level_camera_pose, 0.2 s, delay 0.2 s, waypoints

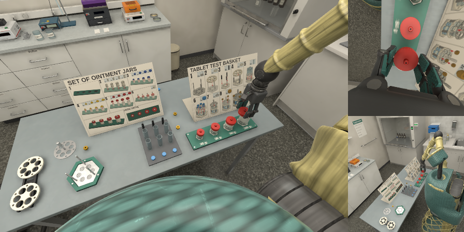R 361 599 518, 0 100 0, -26 0 96, 56. Base. Head -20 51. Camera 1601, 0 78 62, 100 0 0
R590650380500600500474500596056 B500500500 E500500

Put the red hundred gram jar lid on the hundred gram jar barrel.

R592651380500600500475500597047 E501500
